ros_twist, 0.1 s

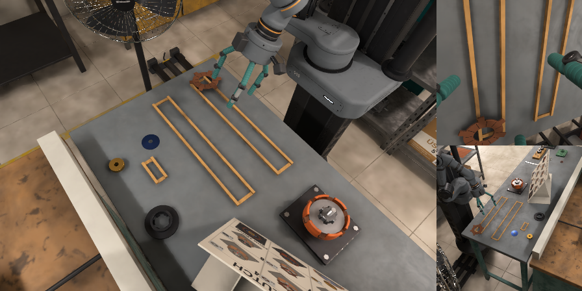R 380 -85 99, 41 -10 -91, 69 68 24, 124. Base. Camera 787 338 752, -34 -39 -85, -79 62 3

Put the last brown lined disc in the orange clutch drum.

twist: {linear: {x: -0.031, y: -0.234, z: -0.034}, angular: {x: 0.02, y: 0.38, z: -0.14}}
gripper: {position: 0.124}
cmd_vel: {linear: {x: 0.000, y: 0.000}, angular: {z: 0.00}}
